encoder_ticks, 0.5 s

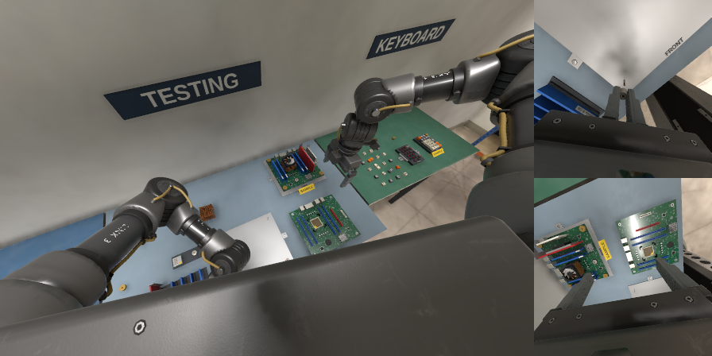R joints 103 48 -124 118 -65 -4 60, 441 -340 272, 0 0 -100, -99 -13 0, 110. L joints 56 -4 -133 120 -73 -49 -8, 165 95 62, 1 0 -100, -74 -68 0, 12. Torso joints 930. Base. Camera 119 -16 813, 53 -11 -84, -20 -98 0
3217,2590,639,3392,1311,2007,2726,110,2691,2004,536,3410,1218,1495,1956,12,930,0,0,2048

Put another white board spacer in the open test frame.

3217,2590,639,3392,1311,2007,2726,110,2686,2005,538,3402,1222,1494,1946,0,931,0,0,2048
